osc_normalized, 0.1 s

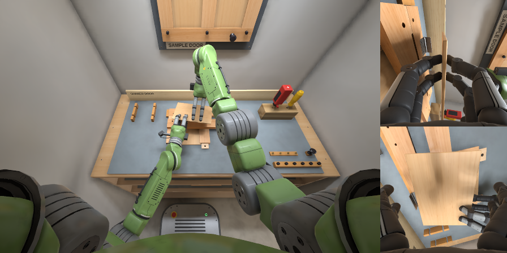R 594 -49 155, -14 3 -99, -97 18 14, 126, tips 19 -90 136, 18 90 136, -18 90 137, -18 -90 136. L 551 37 125, 97 -17 -14, 14 -3 99, 0, tips 18 8 145, 18 -8 145, -18 -8 146, -18 8 146. Base. Head 0 56. Camera 105 0 708, 56 0 -83, 0 -100 0

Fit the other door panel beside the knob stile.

[-0.004, 0.002, -0.005, 0.000, 0.002, 0.014, -1.00, 0.000, 0.011, 0.008, 0.000, -0.013, 0.013, 0.000, -0.011, 0.011, 0.000, 0.013, 0.013, 0.000, 0.000, 0.000, 0.000, 0.000, 0.000, 1.00, 0.000, 0.000, 0.000, 0.000, 0.000, 0.000, 0.000, 0.000, 0.000, 0.000, 0.000, 0.000, 0.000, 0.000, 0.000, 0.000, 0.000]
